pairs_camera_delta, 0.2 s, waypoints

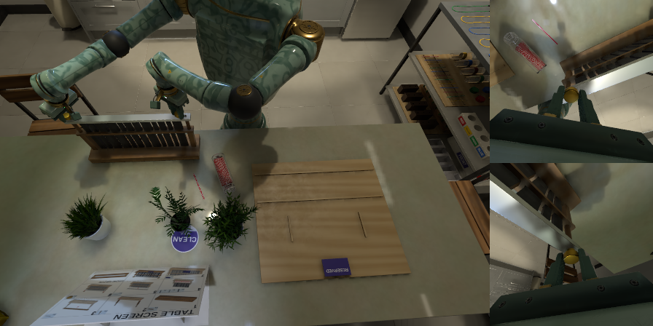R -671 -178 928, -40 28 87, -43 78 -45, 26. L -252 -185 925, -2 48 88, -82 -50 26, 26. Base. Camera 1013, 2 -48 -88

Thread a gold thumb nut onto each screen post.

R: position x=+0 y=-1 z=-1 rotation rx=-0.3 ry=+1.0 rz=+1.2 grip=-26 | L: position x=+0 y=+1 z=+0 rotation rx=+0.0 ry=-0.1 rz=+0.0 grip=-26 | base forward=+0 left=+0 turn_left=+0.0
